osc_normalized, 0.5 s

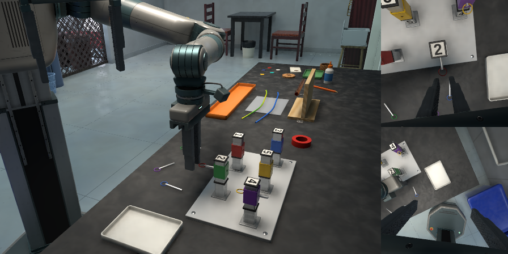R 599 117 364, 0 0 -100, 0 -100 0, 128. L 596 344 89, 0 0 -100, 57 -82 0, 23. Camera 1206 5 505, -80 44 -41, 49 87 -3

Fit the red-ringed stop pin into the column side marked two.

[0.001, 0.000, 0.000, 0.000, 0.000, 0.000, -1.00, 0.062, 0.041, -0.003, 0.000, 0.000, 0.000, 0.99]
